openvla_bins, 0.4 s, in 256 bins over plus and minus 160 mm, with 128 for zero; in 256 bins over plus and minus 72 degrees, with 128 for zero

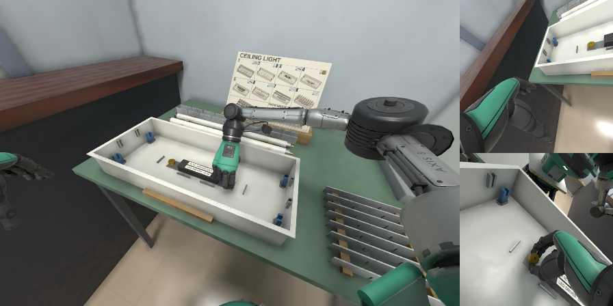R 1 94 521, -5 75 66, -21 64 -74, 18, tips 14 31 124, 24 64 125, 7 64 125, -10 40 65, -21 39 58. L -409 87 314, -6 76 65, 32 63 -71, 96, tips 15 12 123, 21 -106 124, 4 -106 125, -13 -107 122, -28 -104 102. Base. Head -19 31. Camera 436, 6 -76 -65

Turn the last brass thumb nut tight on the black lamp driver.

130 129 128 123 195 186 4 128 133 126 128 126 127 128 126 127 128 128 126 128 128 126 128 128 128 128 128 128 255 128 128 128 128 128 128 128 128 128 128 128 128 128 128 128 128 128 128 128 128
